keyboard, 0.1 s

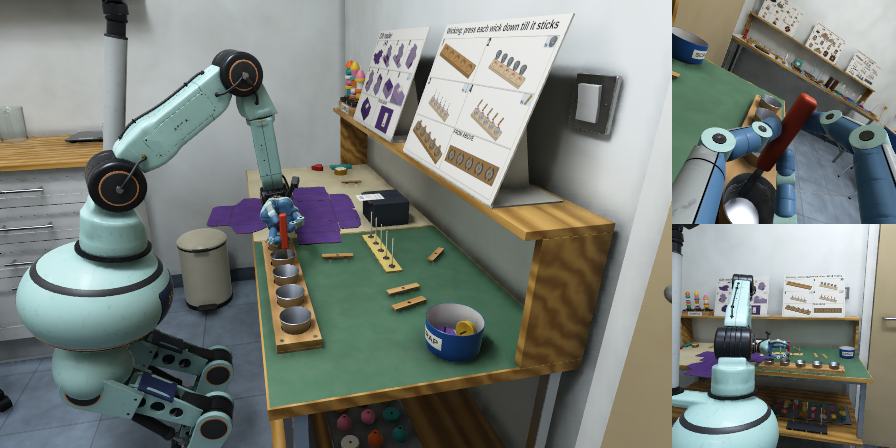R -123 391 940, 21 -3 -98, -98 1 -21, 27, tips 0 -11 147, 21 15 148, -22 15 148. Base. Camera 503, 0 38 93, 100 1 0

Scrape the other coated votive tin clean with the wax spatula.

> d1 w10 x15
